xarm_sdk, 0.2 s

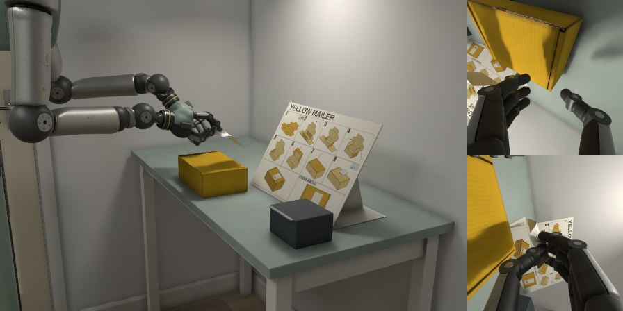R 557 -125 202, 97 2 -24, 24 0 97, 0, tips 0 -6 144, 23 -1 144, 0 7 147, -23 2 144. L 565 48 130, 47 -43 -77, -3 87 -49, 50, tips 0 35 145, 23 -33 147, 0 -32 147, -23 -33 147. Base. Camera 4 -1523 526, 39 88 -27, 91 -40 0
right.set_servo_cartesian([556.5, -125.3, 202.1, 104.1, -0.4, 91.3])
right.set_gripper_position(0)
right.move_thumb(0.0, -5.8, 143.8)
right.move_index(23.0, -1.0, 143.7)
right.move_middle(0.0, 6.9, 147.3)
right.move_ring(-23.0, 1.9, 144.3)
left.set_servo_cartesian([564.8, 47.7, 130.2, -147.5, 23.2, -164.1])
left.set_gripper_position(334)
left.move_thumb(0.0, 34.9, 145.0)
left.move_index(23.0, -32.6, 146.6)
left.move_middle(0.0, -32.4, 146.6)
left.move_ring(-23.0, -33.0, 146.7)
base.move(0.0, 0.0, 0.0)

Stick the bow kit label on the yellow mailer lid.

right.set_servo_cartesian([536.4, -106.7, 195.7, 104.7, -0.3, 90.8])
right.move_thumb(0.0, 1.5, 140.5)
right.move_index(23.0, -1.2, 143.7)
right.move_middle(0.0, -6.3, 141.0)
right.move_ring(-23.0, 1.7, 144.3)
left.set_servo_cartesian([565.0, 47.4, 130.3, -147.6, 23.3, -164.1])
left.set_gripper_position(337)
left.move_thumb(0.0, 34.8, 145.1)
left.move_index(23.0, -32.7, 146.5)
left.move_middle(0.0, -32.6, 146.6)
left.move_ring(-23.0, -32.5, 146.7)
